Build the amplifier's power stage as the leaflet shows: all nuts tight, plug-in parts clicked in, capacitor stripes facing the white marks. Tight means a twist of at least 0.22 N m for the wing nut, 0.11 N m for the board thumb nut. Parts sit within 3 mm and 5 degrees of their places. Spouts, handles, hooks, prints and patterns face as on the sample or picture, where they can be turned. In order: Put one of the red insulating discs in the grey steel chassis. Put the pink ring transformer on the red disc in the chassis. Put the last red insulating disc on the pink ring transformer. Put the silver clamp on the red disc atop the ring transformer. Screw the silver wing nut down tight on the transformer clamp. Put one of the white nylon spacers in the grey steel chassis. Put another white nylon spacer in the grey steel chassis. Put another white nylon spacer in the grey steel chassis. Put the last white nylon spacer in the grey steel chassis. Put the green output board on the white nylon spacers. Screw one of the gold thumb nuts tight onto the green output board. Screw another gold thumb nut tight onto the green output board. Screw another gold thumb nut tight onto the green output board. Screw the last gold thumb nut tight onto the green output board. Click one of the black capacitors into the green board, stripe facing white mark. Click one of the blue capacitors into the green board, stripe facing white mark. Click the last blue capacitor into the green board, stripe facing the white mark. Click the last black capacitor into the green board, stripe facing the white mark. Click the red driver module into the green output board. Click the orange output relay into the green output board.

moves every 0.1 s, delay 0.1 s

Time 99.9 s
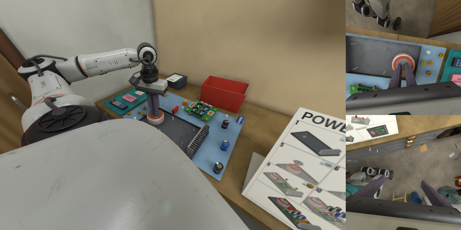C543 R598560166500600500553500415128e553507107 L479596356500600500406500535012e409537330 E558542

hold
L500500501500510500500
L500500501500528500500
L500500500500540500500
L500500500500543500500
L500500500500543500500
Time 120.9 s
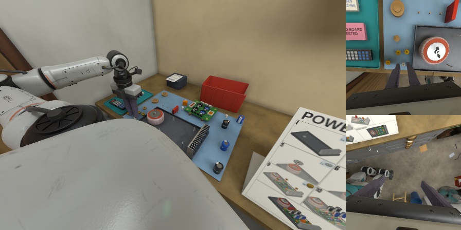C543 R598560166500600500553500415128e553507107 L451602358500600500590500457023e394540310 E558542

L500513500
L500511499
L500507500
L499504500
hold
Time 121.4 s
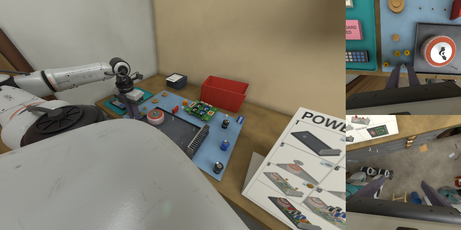C543 R598560166500600500553500415128e553507107 L451608358500600500590500457023e394540310 E558542

hold
L501499500500500499477
hold
hold
hold
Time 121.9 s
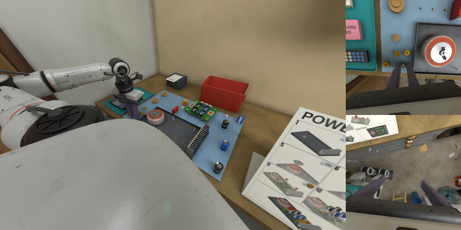C543 R598560166500600500553500415128e553507107 L451608358501600500590500457011e394540309 E558542

hold
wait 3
L500494500
L501486500500499500500
L505477496500497500500e502500504
L512471491500494501500e503502507
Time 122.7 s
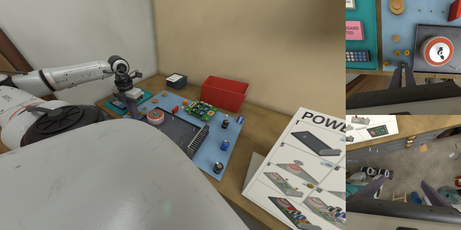C543 R598560166500600500553500415128e553507107 L451605358501600500590500457011e394539309 E558542

L522471485500490500500
L531476479499487500500
L536484476499485500500
L537491475499484500500
L537498475499483499500e517500525
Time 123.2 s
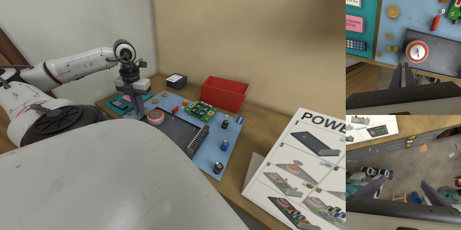C543 R598560166500600500553500415128e553507107 L464592349500600501597501476011e398539317 E558542

L537504475500483499500e520501526
L535508476500484499500
L531511479499486499500
L520513486499490499500
L509513494
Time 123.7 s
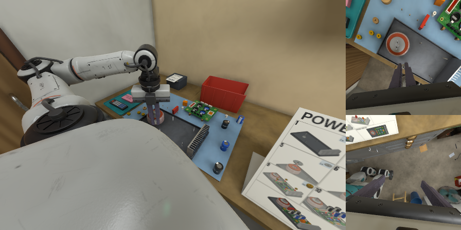C543 R598560166500600500553500415128e553507107 L483595336500600501600500506011e409538331 E558542

L503508498500498500500
L501502500
L500500501500500500500
hold
hold
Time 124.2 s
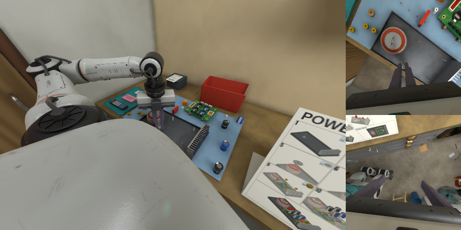C543 R598560166500600500553500415128e553507107 L486598334500600500599500510011e411538332 E558542

L500503500
L500506500
L500507500
L500508500
L500513500
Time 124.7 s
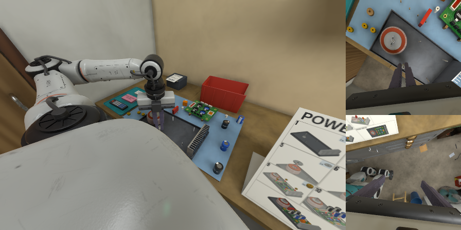C543 R598560166500600500553500415128e553507107 L486600334500600500599500510011e411538332 E558542

L500517500
L500514500
L500508500
L500504500
hold
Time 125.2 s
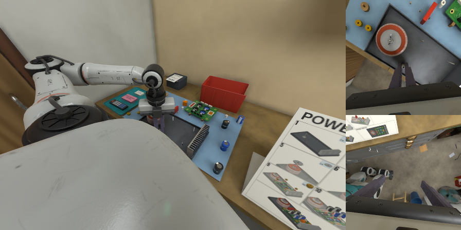C543 R598560166500600500553500415128e553507107 L486607334500600500599500510011e411537332 E558542

hold
L500501500500500500511
hold
hold
hold
hold
